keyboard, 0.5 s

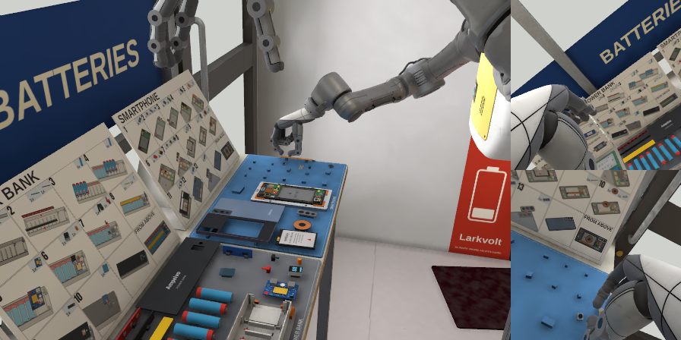R 84 573 1305, -10 98 -14, -92 -4 38, 3, tips 17 36 122, 19 64 123, 7 47 79, -11 43 71. L -37 118 542, 0 100 0, 96 0 -27, 104, tips 9 10 133, 25 -112 135, 6 -113 135, -11 -113 131. Base. Camera 1464, 0 43 90, 100 1 0

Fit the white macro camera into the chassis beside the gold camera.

R> a2 w4 q14
